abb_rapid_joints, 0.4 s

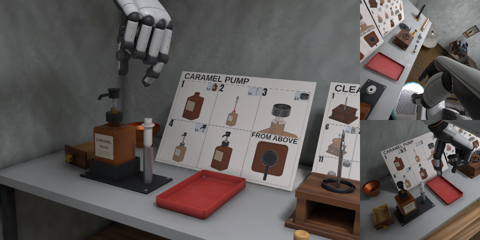R joints 9 -5 90 -70 129 47, 444 -129 308, -3 24 -97, -29 -93 -22, 29, tips 21 31 177, 21 101 178, 9 62 105, -14 57 94, -30 56 85. Torso joints 395. Camera -331 -547 400, 90 37 -22, 38 -92 2
MoveAbsJ [8.5,-4.9,90.3,-69.9,128.6,46.7], vmax, fine, tool0;
g_MoveTo 29.0;
Set_thumb [21.3,31.3,177.2];
Set_index [21.4,101.3,178.2];
Set_middle [9.0,61.8,105.2];
Set_ring [-14.0,57.1,93.8];
Set_little [-30.5,55.9,84.6];
Set_torso [394.6];

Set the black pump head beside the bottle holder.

MoveAbsJ [11.7,-3.7,87.9,-57.5,121.0,23.6], vmax, fine, tool0;
g_MoveTo 28.7;
Set_thumb [21.4,31.3,177.2];
Set_index [21.2,101.6,178.2];
Set_middle [8.4,61.9,105.4];
Set_ring [-14.0,57.1,93.7];
Set_little [-30.2,55.9,84.6];
